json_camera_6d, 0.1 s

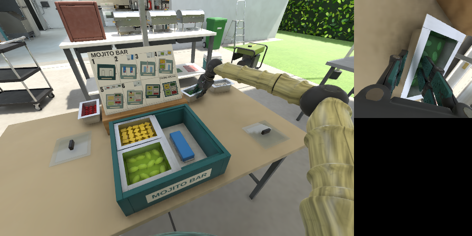R 145 -170 999, -28 49 83, -56 -78 27, 33. Base. Head -8 39. Camera 537, 0 -78 -63
{"arm": {"position": [0.145, -0.170, 0.999], "rotation": [-0.777, 0.391, -0.493, -0.563, -0.782, 0.268], "gripper": 0.033}, "base": [0.000, 0.000, 0.000], "head": [-0.139, 0.681]}

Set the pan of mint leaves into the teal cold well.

{"arm": {"position": [0.145, -0.170, 0.998], "rotation": [-0.777, 0.391, -0.493, -0.563, -0.782, 0.267], "gripper": 0.000}, "base": [0.000, 0.000, 0.000], "head": [-0.137, 0.681]}
